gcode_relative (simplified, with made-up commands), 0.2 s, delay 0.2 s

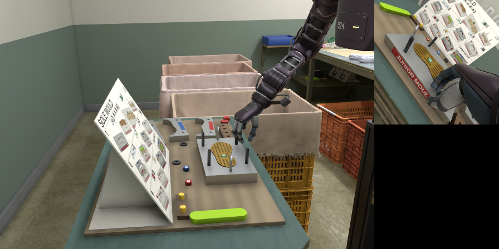R 296 -203 68, 2 -1 -100, 98 20 2, 18, tips 13 24 104, 20 55 105, 5 55 105, -9 34 56, -18 33 50. Base. Camera 607 784 483, -12 -93 -34, -99 13 -2

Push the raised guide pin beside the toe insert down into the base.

G91 G1 X4.6 Y5.1 Z26.6 A-0.1 B-0.2 C-0.5 S53.7
M100 (thumb) 0.0 -5.0 0.0
M100 (index) 0.0 5.0 0.0
M100 (middle) 0.0 5.0 0.0
